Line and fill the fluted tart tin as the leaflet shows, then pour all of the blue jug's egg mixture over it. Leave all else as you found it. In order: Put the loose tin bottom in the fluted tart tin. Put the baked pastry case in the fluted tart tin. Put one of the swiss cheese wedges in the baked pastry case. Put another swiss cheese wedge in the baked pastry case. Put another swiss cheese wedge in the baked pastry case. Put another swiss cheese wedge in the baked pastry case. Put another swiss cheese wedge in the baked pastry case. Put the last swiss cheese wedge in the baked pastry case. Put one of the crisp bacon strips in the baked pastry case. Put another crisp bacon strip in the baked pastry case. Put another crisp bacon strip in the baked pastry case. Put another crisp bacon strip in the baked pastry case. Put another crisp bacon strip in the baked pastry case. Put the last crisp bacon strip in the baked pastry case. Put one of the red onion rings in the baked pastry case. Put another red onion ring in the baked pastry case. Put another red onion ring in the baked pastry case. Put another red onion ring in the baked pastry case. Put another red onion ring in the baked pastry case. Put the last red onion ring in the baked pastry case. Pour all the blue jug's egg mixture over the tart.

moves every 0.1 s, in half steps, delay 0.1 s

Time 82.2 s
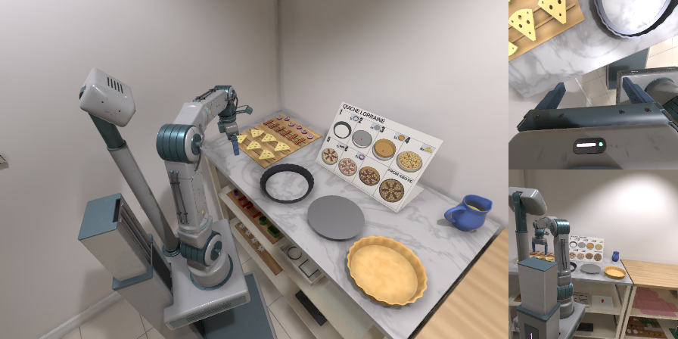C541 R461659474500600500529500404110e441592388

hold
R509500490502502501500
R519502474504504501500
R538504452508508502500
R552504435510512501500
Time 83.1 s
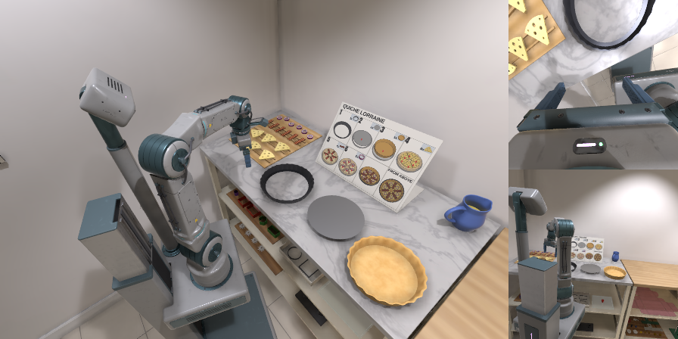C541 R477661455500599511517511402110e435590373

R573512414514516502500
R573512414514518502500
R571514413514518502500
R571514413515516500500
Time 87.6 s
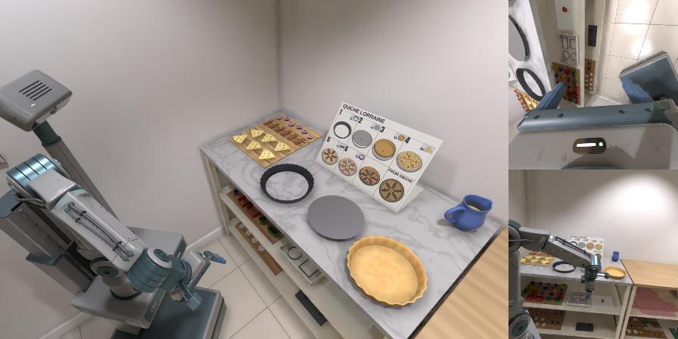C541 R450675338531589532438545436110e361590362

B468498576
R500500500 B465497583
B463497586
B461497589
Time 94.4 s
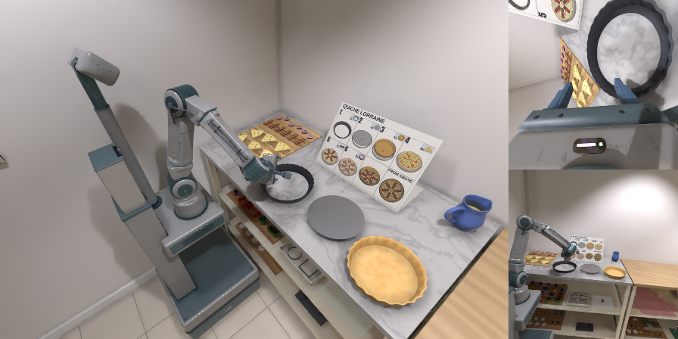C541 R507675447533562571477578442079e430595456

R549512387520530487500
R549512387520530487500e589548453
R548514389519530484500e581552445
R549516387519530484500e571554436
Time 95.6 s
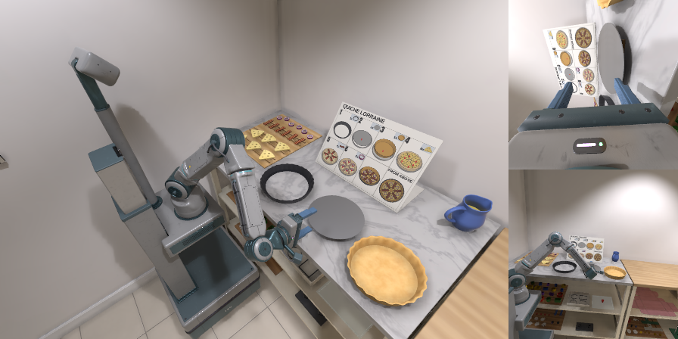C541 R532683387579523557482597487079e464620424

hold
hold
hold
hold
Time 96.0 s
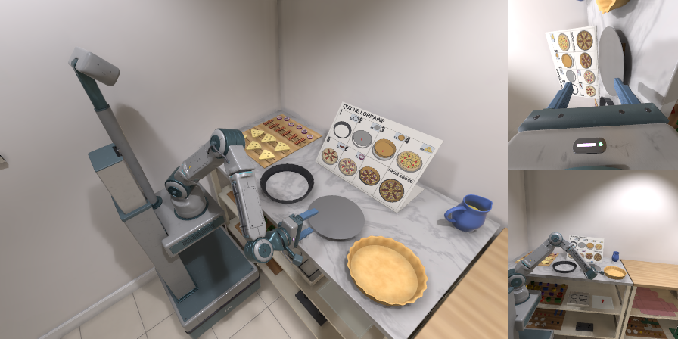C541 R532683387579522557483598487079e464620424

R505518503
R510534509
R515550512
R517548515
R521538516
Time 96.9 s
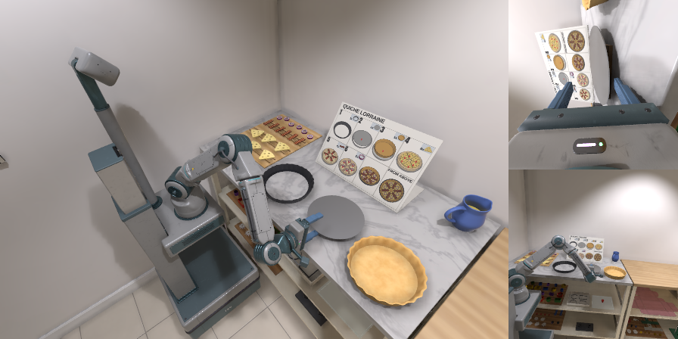C541 R539694391579522557483598487078e470626424

R524502519
R515500512
R509500506502500501475
R500500500
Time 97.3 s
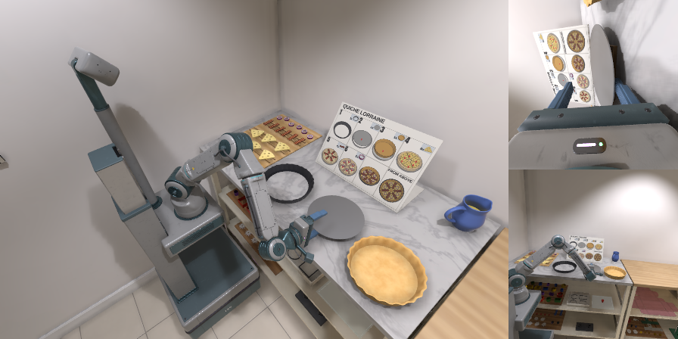C541 R542694394579522557482598487078e470626426

R497498497500500500460
R495494497498500499473
R495494497e503500505
hold
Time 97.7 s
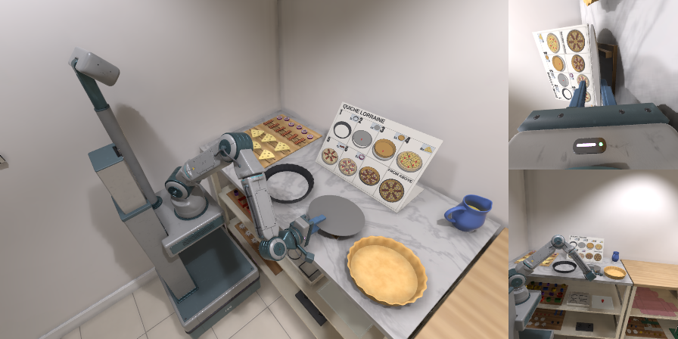C541 R542694394579522557482598487026e470626426

hold
hold
R500500500500502500474
hold
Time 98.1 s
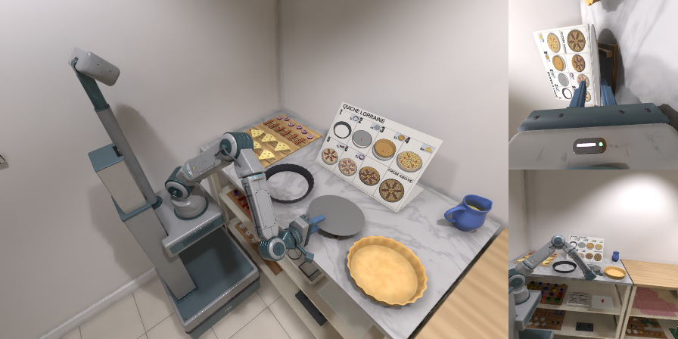C541 R542693394579522557482598487026e471626426

R500498500500500500500
hold
hold
hold
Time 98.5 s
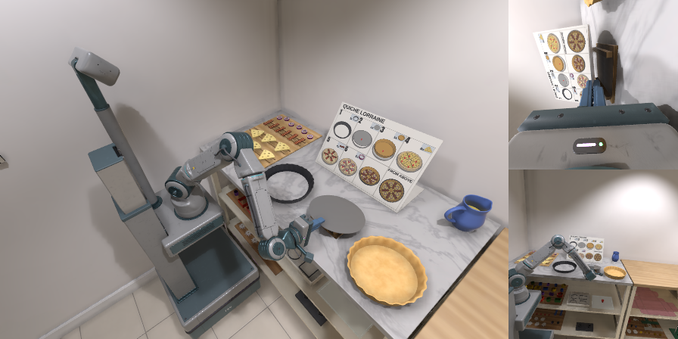C541 R542693394579522557482597487002e471626426

R498478501
R494458507501498498500
R481446524501492498500
R465456545502484501500
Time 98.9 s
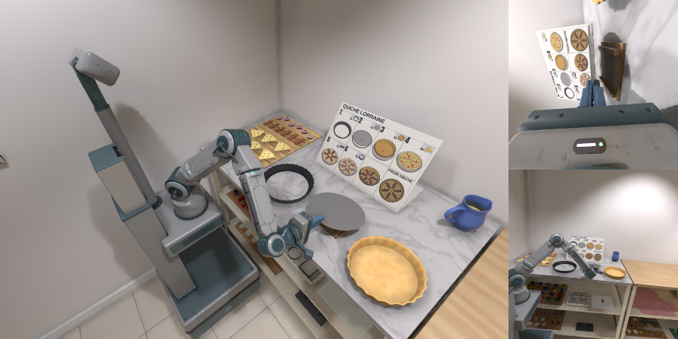C541 R541688395579522557482597486002e469623427

R445468566500476500500
R432480583500470500500
R426488592500468500500e459460516
R423494594500466500500
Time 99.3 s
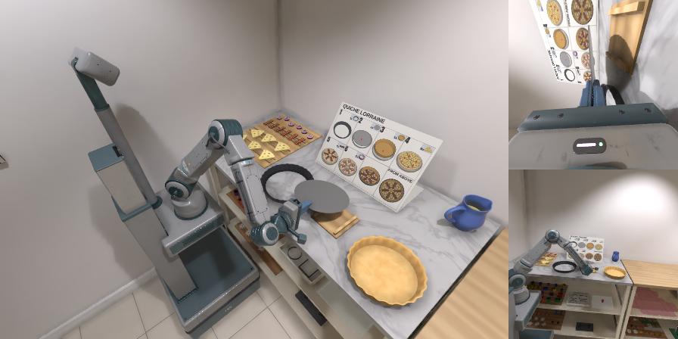C541 R530682409568523570484597483002e463616432

R422496591500466500500e458464510
R424500590500466500500e458468510
R433500580500470500500e464474509
R443502566500474500500
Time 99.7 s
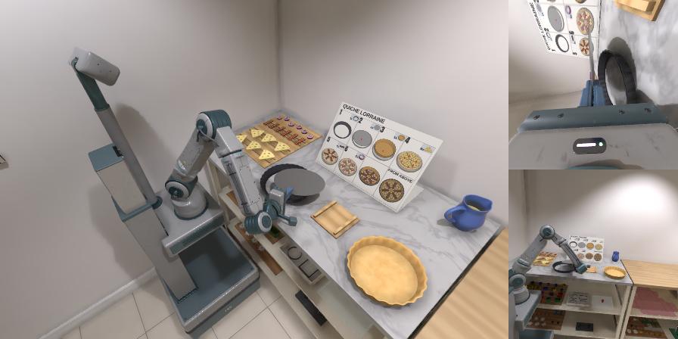C541 R515682427551524583488597479002e454608434

R460504549500482500500
R473504532500488500500
R486500515500494500500
R495500505
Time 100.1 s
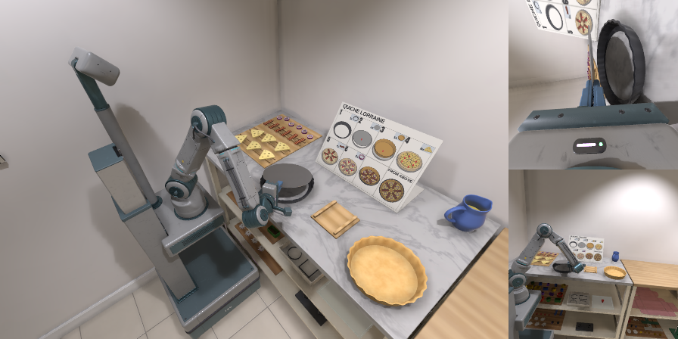C541 R507682435541525588490597477002e450605437

hold
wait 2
R499518502
R498536506
R500546508
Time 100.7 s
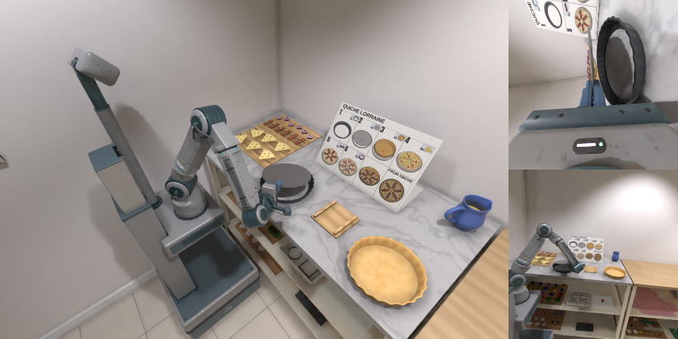C541 R507683436540525588490597477002e451606437

R500540506
R501532504
R501524504
hold
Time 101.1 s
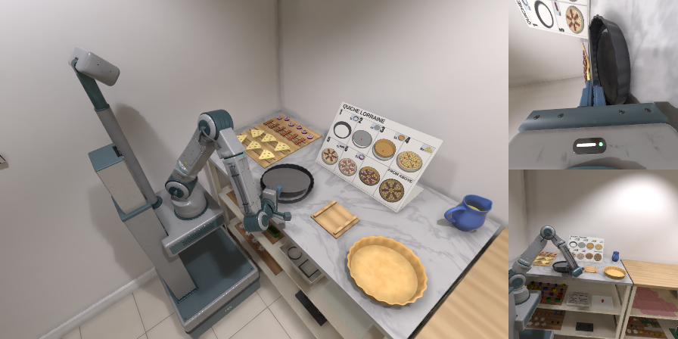C541 R507692437540524588490597478002e456609435

R500504500498500501514
R500502500488500505508
R499504502477500510515
R499504504472500513500
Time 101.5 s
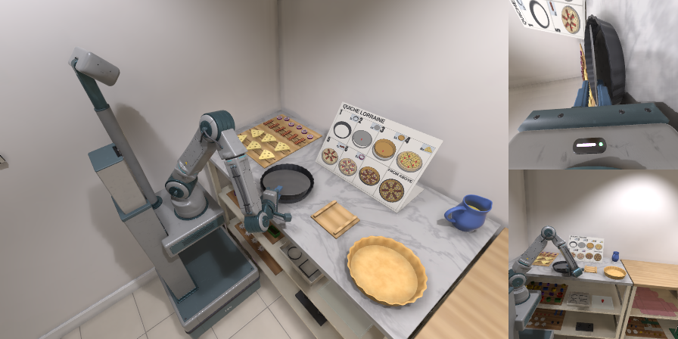C541 R507694437540528587489596475009e456609436

R499506502469500515505
R501506502469500515500
R501506502467500514506
R501506504467500514500
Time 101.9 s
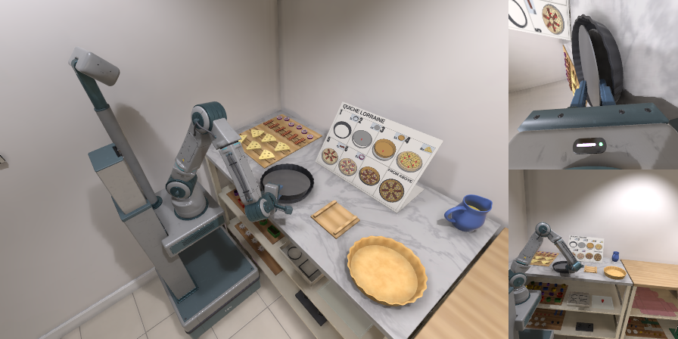C541 R507695438536549579480587455024e449604442

R501506502467500516506
R501506504469500517500
R499508502469500515504e475486533
R498508499469500515500
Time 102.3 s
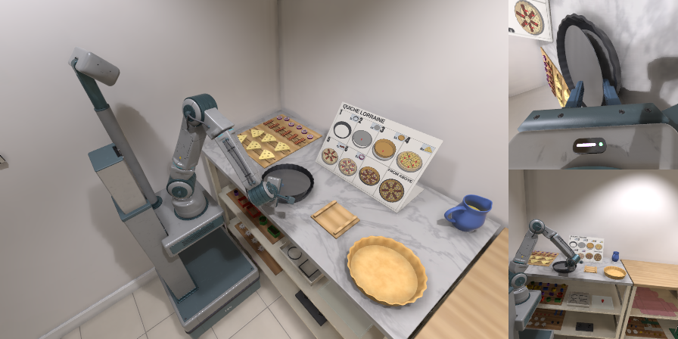C541 R508696438530569566471572437036e442599449

R499506498467500514500
R497506495467500514500
R497508495469500515500
R497510495469500517500
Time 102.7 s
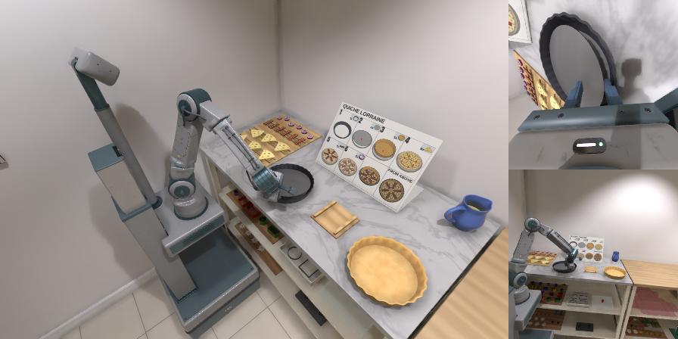C541 R507697438522584549465554423040e437597454

R497508495469500515500
R496496493477500510500
R496484491486500507500
R494472490490500506500
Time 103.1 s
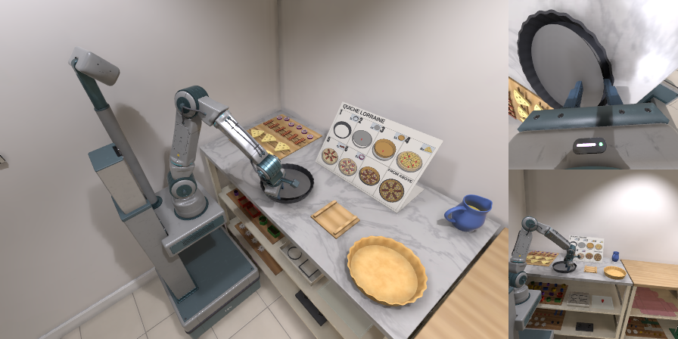C541 R507698437514594531461534414040e434596458

R494464490493500504500
R496472493495500503500
hold
hold
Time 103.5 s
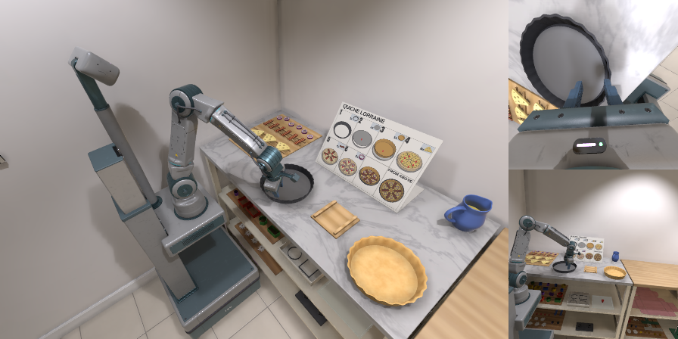C541 R506692435512596525460528413040e431595458

hold
hold
R503480497500502500500
R509464488500506500488
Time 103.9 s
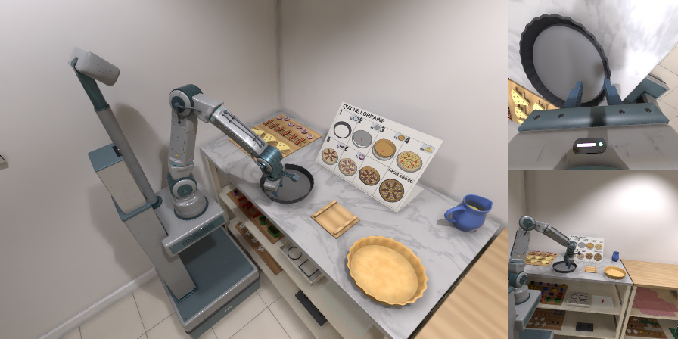C541 R506692435511596525460527413040e431595458

R521464466500516500500
R535480447500528500500
R545488433500536500500
R546490427500540500500
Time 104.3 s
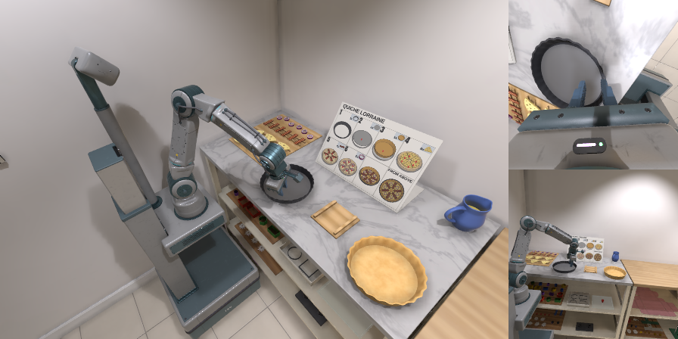C541 R511686427515596523448527419028e432595458

R547490424500540500500e559526503
R547490424498540499500
R549490424498540499500
R547492424500540500500
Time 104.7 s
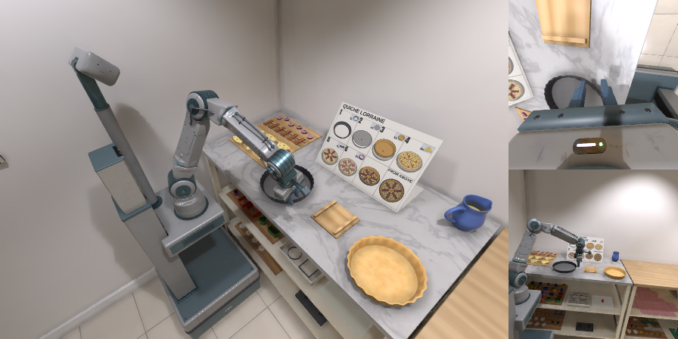C541 R520684412520596518428527436028e444600458

R547496424500540500500
R547496424500540500500
R547498424498540499500
R547500424500540500500
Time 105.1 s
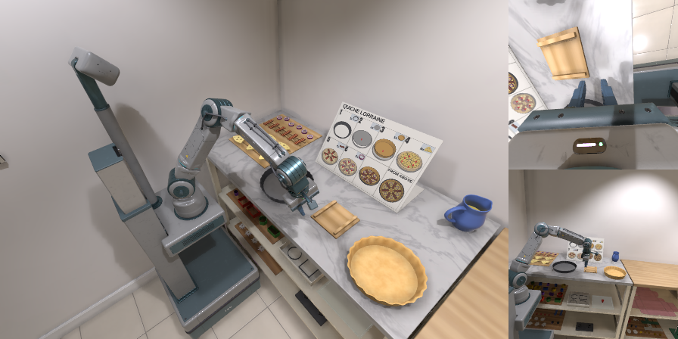C541 R530683397524596512413527459028e455607454

R547502424500540500500
R547502424500542500500
R547504424498542499500e553554464
R545506423498540499500
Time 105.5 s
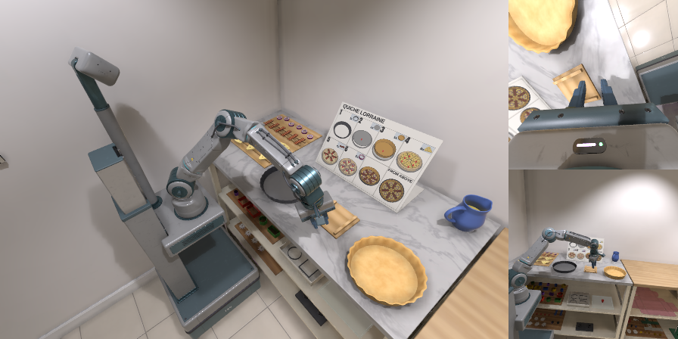C541 R539684381526597505405526485028e466616447

R545508423499540502500
R545508423500540500500
R541508432500536500500
R536506443498530499500
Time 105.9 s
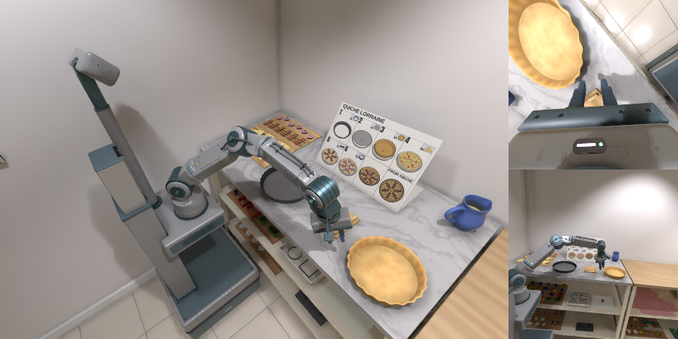C541 R548685366525597497404525512028e476628437

R526504457498522499500
R518502470499514498500
R508500486501508498500
hold
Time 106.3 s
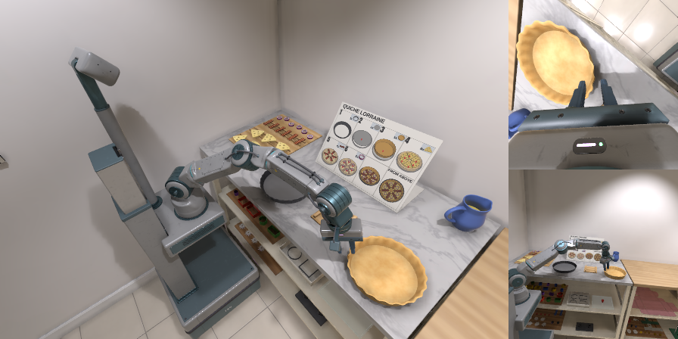C541 R553686358525597493407526525028e479637427

hold
hold
hold
R503514497500498500500
R506530491500496500500
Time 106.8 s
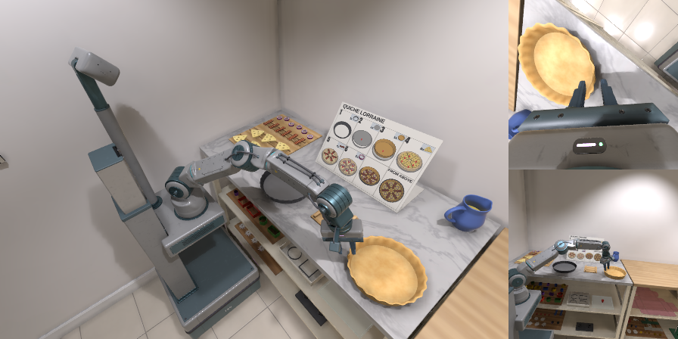C541 R553686358525597493407526526028e479637427

R507540489500496500500
R507538489500496500500
R506532493
R505528495
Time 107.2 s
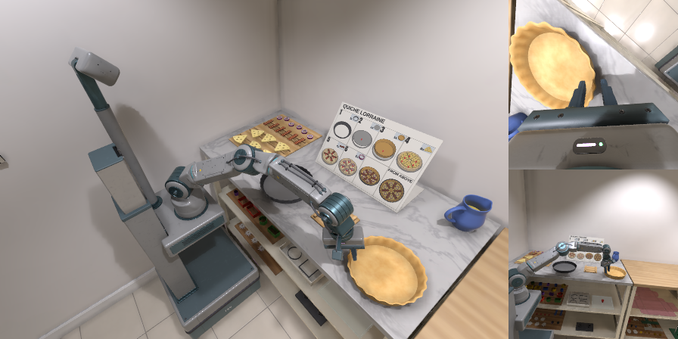C541 R555694356525597494406526523028e480640425

R506524500
R506520500
hold
hold
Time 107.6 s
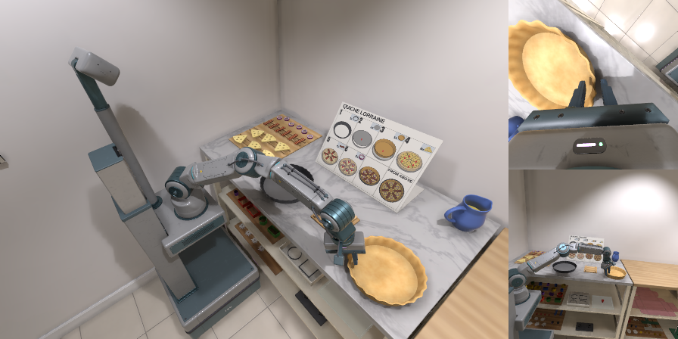C541 R556699355525597494406526523028e481643424

R500500500
R500500500500500500472
hold
hold
hold
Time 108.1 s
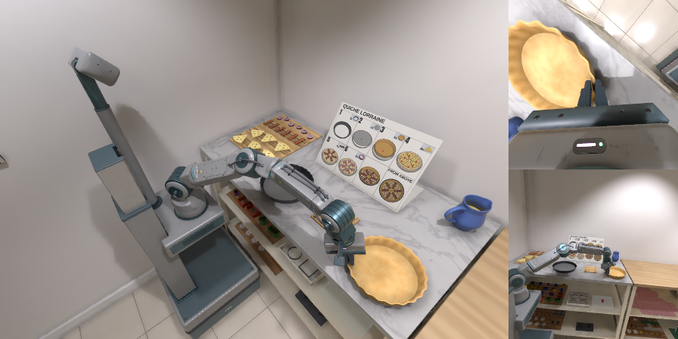C541 R556699355525597494406526524005e482643424

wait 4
R499498502
hold
hold
hold
R500476500
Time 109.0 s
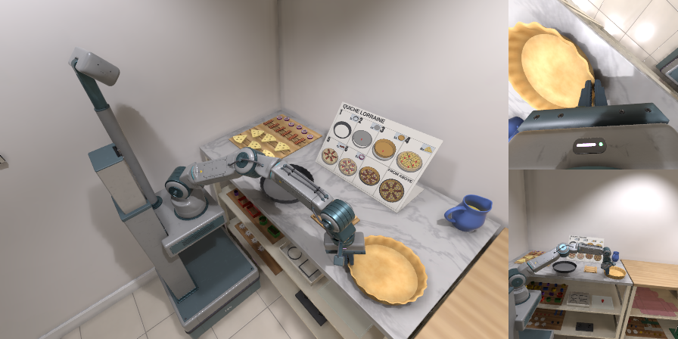C541 R556699355525597494406525524005e482643424

R497452503498498499500e496490501
R487436517498492499500
R476440537499484498500
R459454562501476498500
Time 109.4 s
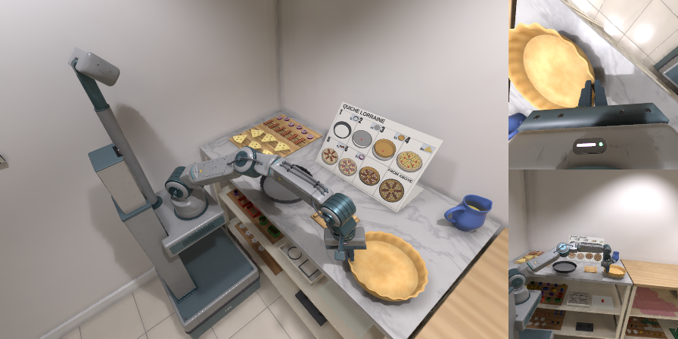C541 R555692356524597494405525522005e481641425

R444474578501470498500
R436486593501464498500
R433490596501462498500e448420586
R431490596500462500500
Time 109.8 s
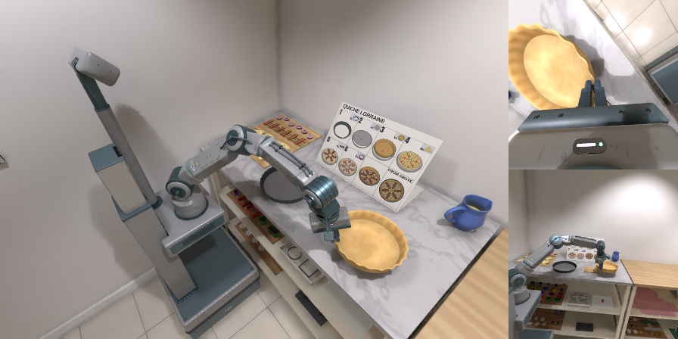C541 R545685371525597499403525502005e474625440

R431492596500462500500
R431496596501462498500
R431496597502462499500
R431500597502462501500
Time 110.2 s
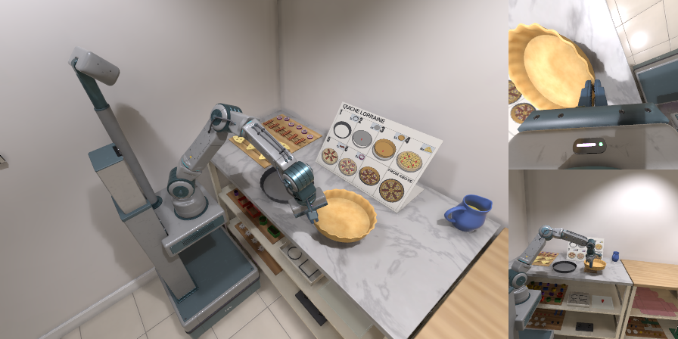C541 R531684390525597506406525476005e461611453

R431502596502462501500e415450531
R431504596501462498500e411454524
R431506596501462498500
R432508594502462499500
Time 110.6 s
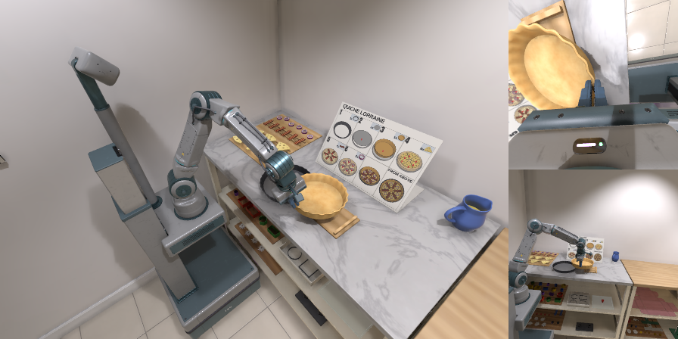C541 R518685409522597512416525452005e444600460

R435508590502462501500
R442508580502468501500
R451506568502474499500
R465504547502482499500
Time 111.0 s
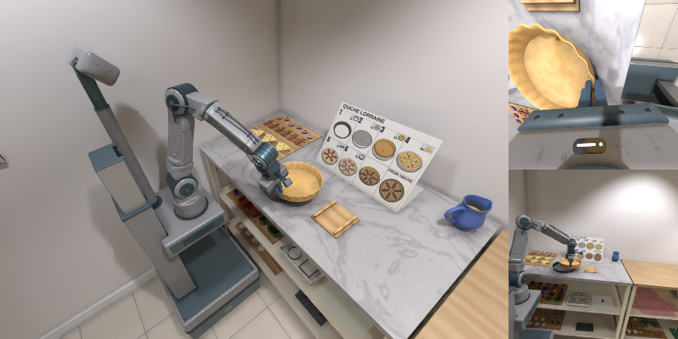C541 R505686427518597517430524432005e425593458

R478502529502486499500
R490500516
hold
hold
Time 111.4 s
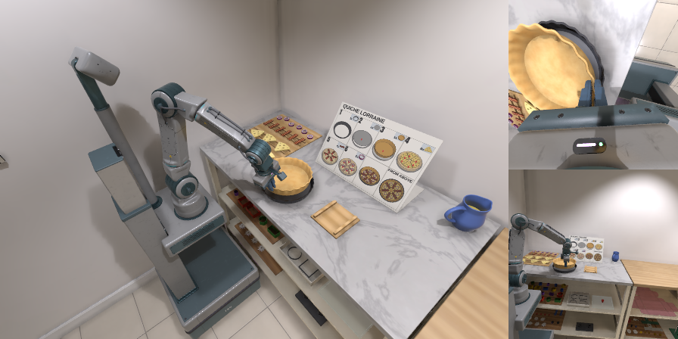C541 R499687434516597519438525426005e417591454

R502498501502500499500
hold
R500498500
hold
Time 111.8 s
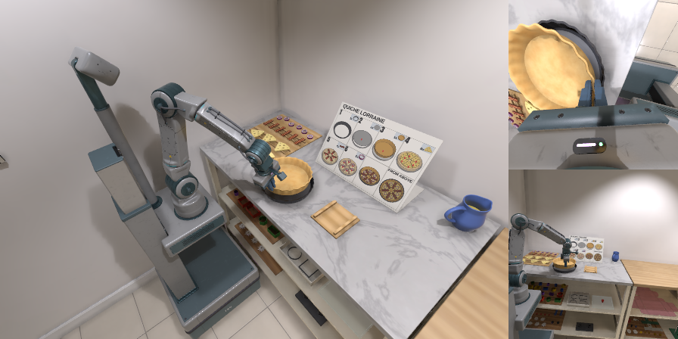C541 R500687434516597519438525426005e417591455

R500498500502500499500
R500498500
hold
R500508500502500499500
R500526500505502497500
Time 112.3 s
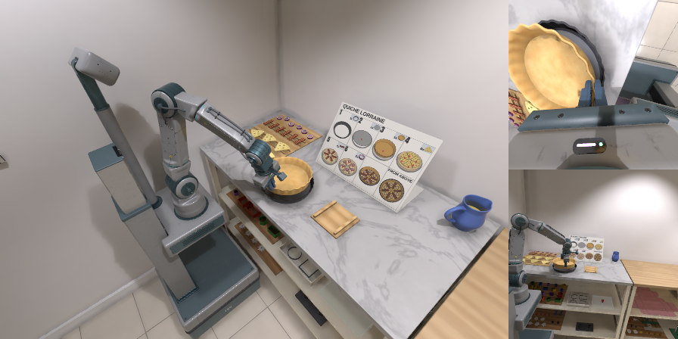C541 R500687434516597520438525426005e417591455

R502538499505502495500
R502538499
R502530499503500497500
R500524500
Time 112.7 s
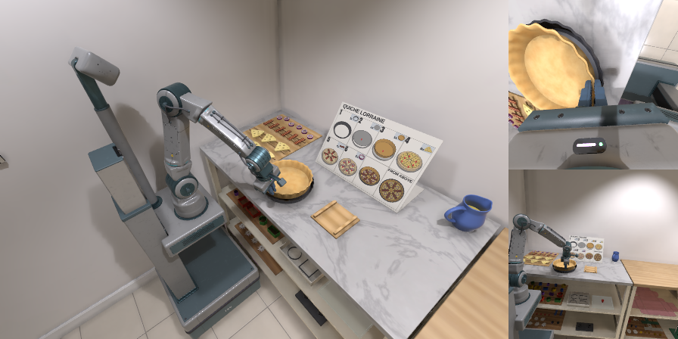C541 R500694434518596522438528427005e422592457

R498516499
hold
R499506502500500500515
R499504502499500502512
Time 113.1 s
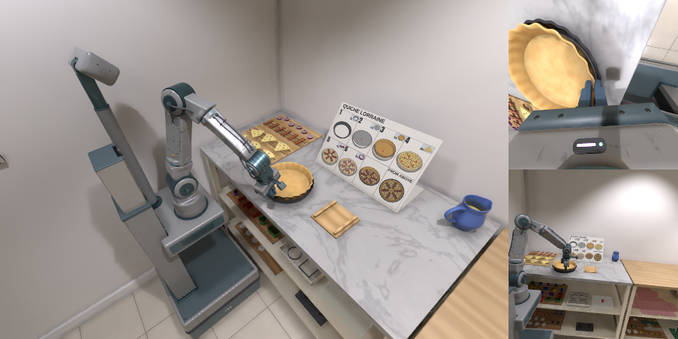C541 R500697434519596522438529427005e424593458

R498504499
hold
hold
hold
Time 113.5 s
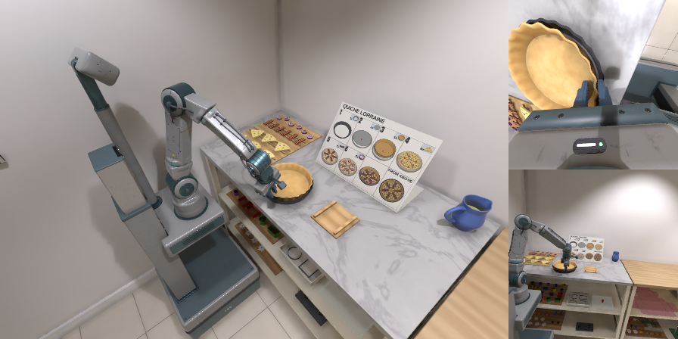C541 R500696434518596522438528427017e424593458

hold
R494484498500498500500
R489464503500496500500
R478458527498488499500
R470470558496480501540
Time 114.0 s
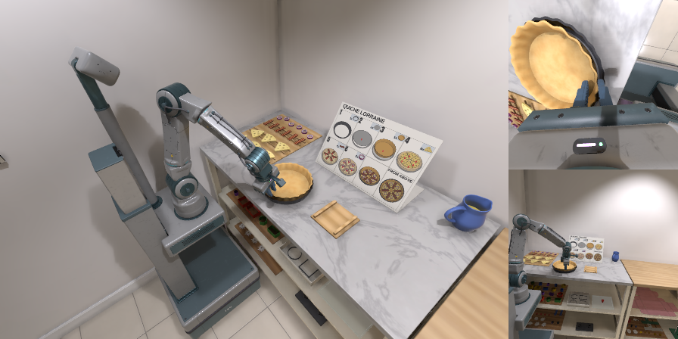C541 R498692434518596522439528426017e421592456

R464482588495470503540
R461488601493466504540
R459492607493466504540
R459492607493466504525
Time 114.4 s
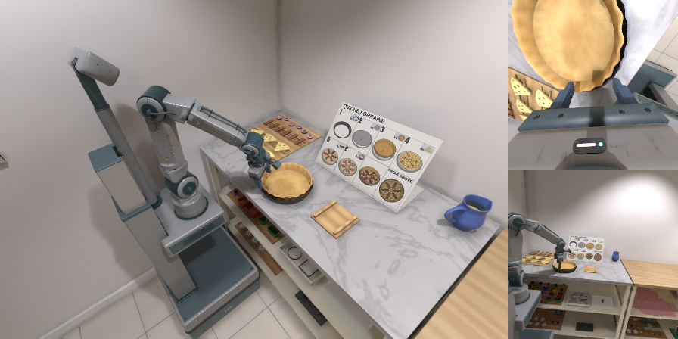C541 R491688452512597521455524414088e407590448

R460490605493466502500
R462492606493466502500
R462494606493466502500
R461496608493466502500
